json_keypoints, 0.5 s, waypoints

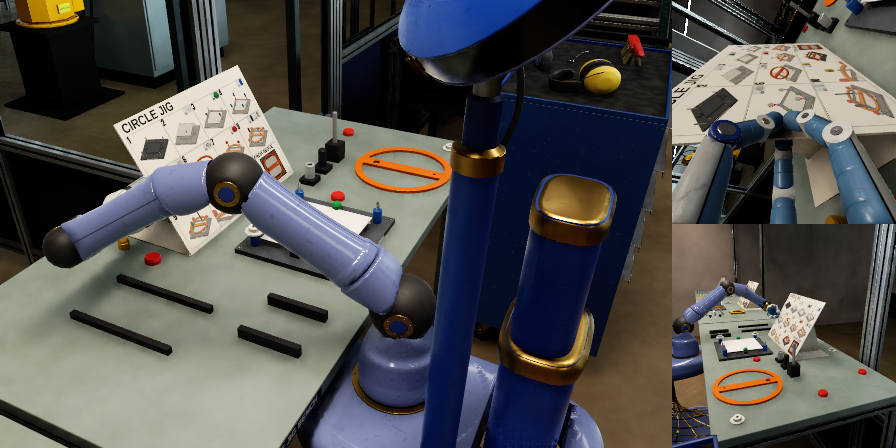R 611 -68 129, 5 -99 -10, 2 10 -99, 2, tips 0 -9 146, 7 3 146, -9 4 147. Base. Camera -188 770 747, 37 -76 -53, -90 -44 0
{"arm": {"points": [605.5, 50.9, 141.8, 611.2, -69.4, 140.1, 611.5, -67.2, 118.5], "thumb": [0.0, -9.0, 146.1], "index": [7.3, 3.1, 146.1], "middle": [-8.6, 4.4, 147.5]}, "base": [0.0, 0.0, 0.000]}

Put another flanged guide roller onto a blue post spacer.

{"arm": {"points": [605.8, 50.8, 141.5, 611.3, -70.5, 148.5, 611.9, -66.4, 109.6], "thumb": [0.0, -20.5, 146.3], "index": [16.9, 8.8, 146.1], "middle": [-18.2, 10.1, 146.7]}, "base": [0.0, 0.1, 0.000]}
